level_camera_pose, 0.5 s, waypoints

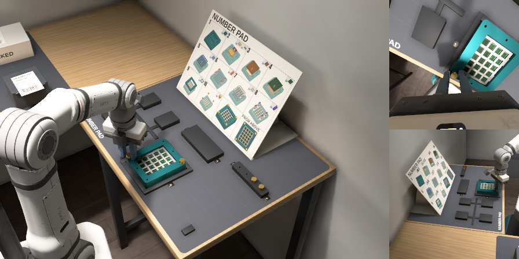R -190 939 889, 0 100 1, 94 0 -34, 21. Camera 985, 0 69 73, 100 0 0
R453735472500600501594500466021

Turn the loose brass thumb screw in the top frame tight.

R453735472501600501594500466007
